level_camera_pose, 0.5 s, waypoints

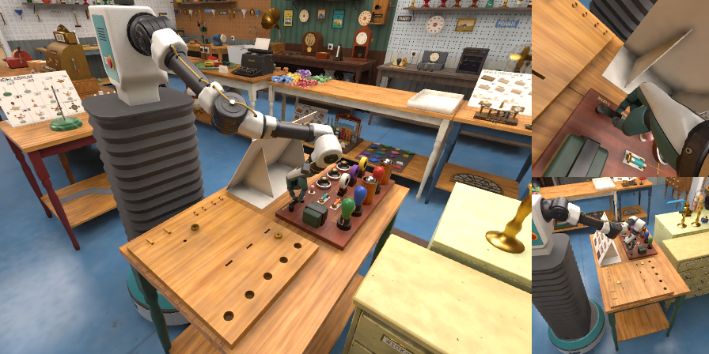R 120 558 791, 8 99 -7, -78 10 62, 0, tips 16 37 124, 16 59 126, 6 45 63, -10 43 56, -22 42 51. Base. Camera 597, 1 51 86, 100 -1 0
R530639448508599493422510562000t500500500i500500500m500500500r500500500l500500500 B500500500

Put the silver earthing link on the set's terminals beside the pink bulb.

R530642448t502512496i502488496
